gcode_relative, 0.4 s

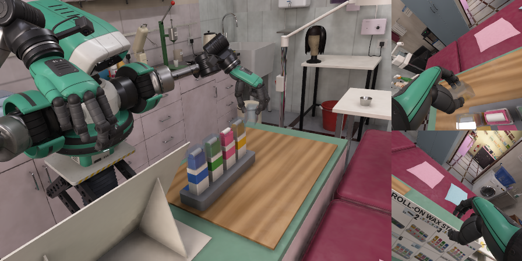R 522 -281 359, 1 0 -100, 100 -1 1, 38, tips 15 20 125, 24 73 125, 6 73 126, -10 41 66, -21 39 59. L 537 250 231, 2 1 -100, -97 -25 -2, 28, tips 14 -26 124, 23 -69 125, 6 -69 125, -10 -43 56, -22 -41 51. Base. Camera 929 -510 546, -58 71 -40, 79 60 -9

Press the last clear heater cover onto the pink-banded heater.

T1 G91 G1 X0.0 Y0.0 Z0.0 A0.0 B0.0 C0.0 S37.5
T2 G91 G1 X-50.9 Y-49.8 Z5.1 A0.4 B-0.2 C-13.1 S13.1
